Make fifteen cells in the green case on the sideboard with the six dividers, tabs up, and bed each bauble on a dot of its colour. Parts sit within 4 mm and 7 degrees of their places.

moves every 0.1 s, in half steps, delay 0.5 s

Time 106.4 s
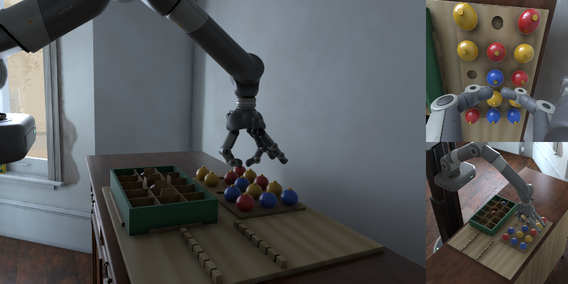C510 R529551480504600502591496541013t500481658i530624657m500517660r470624657e448434443

R499514498
hold
R500502500
Rt500504500m500496500
Rt500505500m500495500
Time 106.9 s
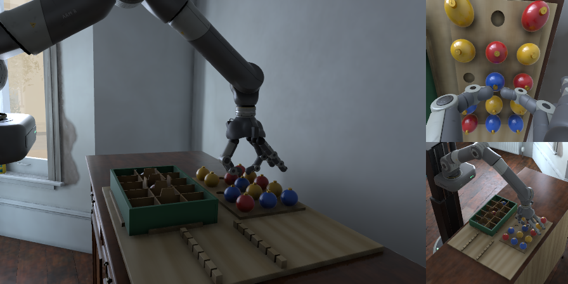C510 R529558480504600502591496541013t500481658i530624657m500517660r470624657e450437444

Rm500495500
Rt500504501m500495500
Rt500498501m500499500
Rt500500499i500498503m500497498r500498501
Ri500496504r500496504
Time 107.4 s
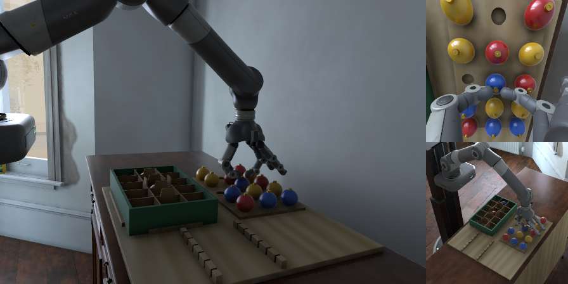C510 R529560480504600502591496541012t500481658i530624657m500516660r470624657e451438444

R500496500t500502499i500494505m500496498r500493506
R500486500i500492506m500497499r500492506
R500474500i500492506r500494504
R500466500i500493505r500496503
R500478500r500496503
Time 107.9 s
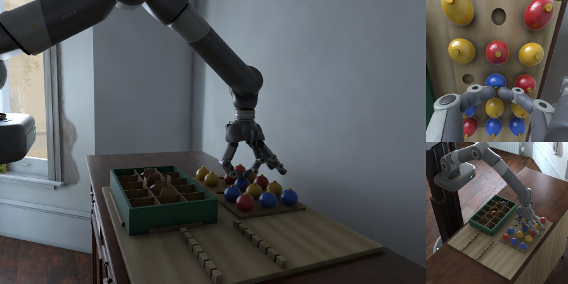C510 R529560480504600502591496541004t500484658i530624658m500512660r470623658e450438444

R500492500i500497502
hold
hold
R499480498
R497460499
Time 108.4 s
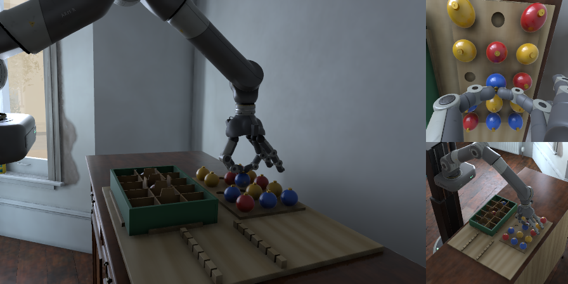C510 R529555480504600502591496541003t500484658i530614665m500511660r470615665e449435444

R488444497
R474438494
R450440491
R427452485
R412472481
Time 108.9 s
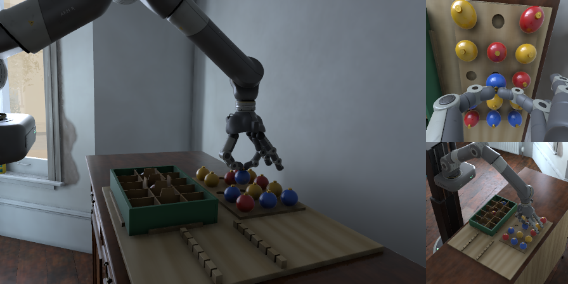C510 R529553480504600502591496541003t500484658i530611667m500511660r470611667e448434443

R405488479
R403498480
R405500479
R405500479
R405500479
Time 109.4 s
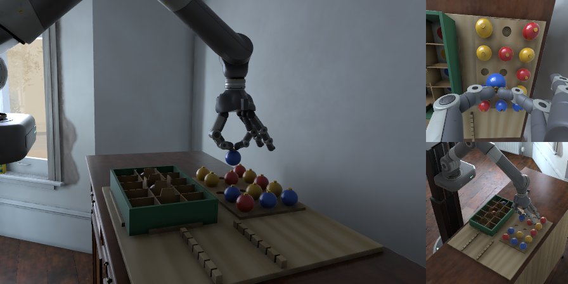C510 R518537478504600502591495541003t500484658i530611667m500511660r470611667e437420440

R403500480
R403502480
R410512482
R421524483
R448544489
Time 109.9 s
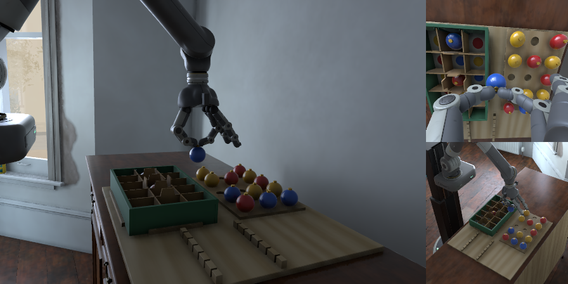C510 R491536472505600502591495541003t500484658i530611667m500511660r470611667e418407434

R474558494
R492560497
R499554498
R498542501
R498534501
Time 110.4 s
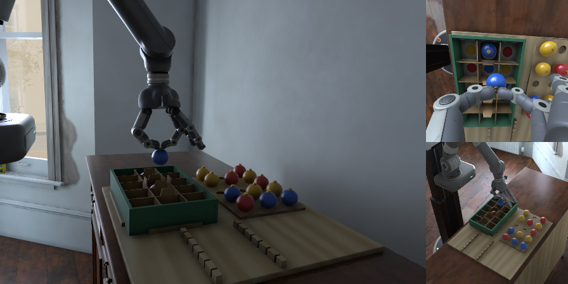C510 R466539467505600502591495541003t500484658i530611667m500511660r470611667e403399430

R500524500
R500516500
hold
hold
hold
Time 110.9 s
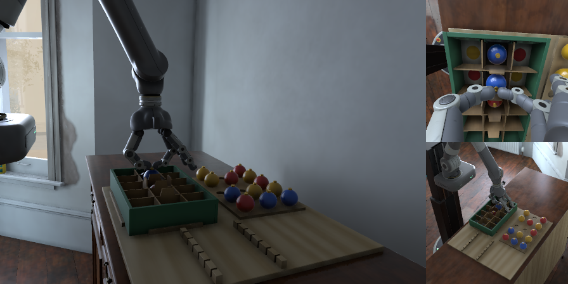C510 R462554466504600502591496541003t500484658i530611667m500511660r470611667e412403435

Rm500499500
Rt500501500m500499500
Rt500498500m500502500
Rt500496500m500503500
Ri500502499m500506500r500502499
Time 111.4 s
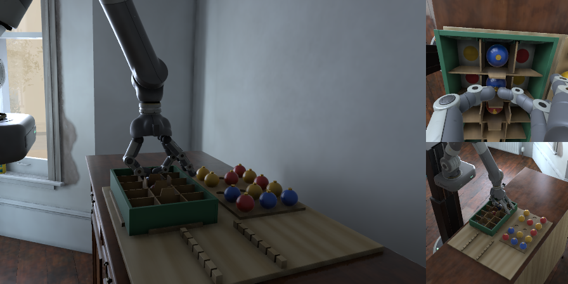C510 R462558466504600502591496541003t500484658i530611667m500511660r470611667e415405436

Ri500507495r500507495
Ri500510493m500503500r500510493
Ri500509493r500509492
R500498500i500506495r500507494
R500494500i500503497
